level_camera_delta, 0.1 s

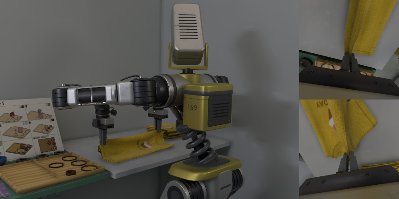R 51 351 1649, 0 100 0, -71 0 70, 6. L -216 353 1372, 0 100 0, 71 0 -70, 5. Base. Camera 432, 0 11 99, 100 -1 0

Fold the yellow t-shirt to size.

R509485492500500500501 L507485492500500500495 B500500500
